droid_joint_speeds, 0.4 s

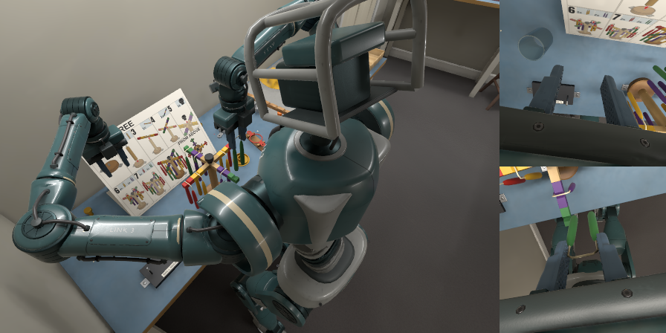R joints 131 15 -97 116 -52 78 87, 276 5 318, 0 0 -100, 13 -99 0, 33. L joints 102 51 -93 90 98 -97 -140, 500 286 256, 0 -1 -100, 1 -100 1, 46. Torso joints 406. Base. Camera -150 354 851, 47 -44 -76, -70 -71 -3

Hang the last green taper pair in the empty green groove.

[0.00, -0.24, 0.04, -0.17, 0.03, -0.02, 0.07, 0.72, 0.00, 0.00, 0.00, 0.00, 0.00, 0.00, 0.00, 0.58, 0.000, 0.000, 0.000, 0.000]
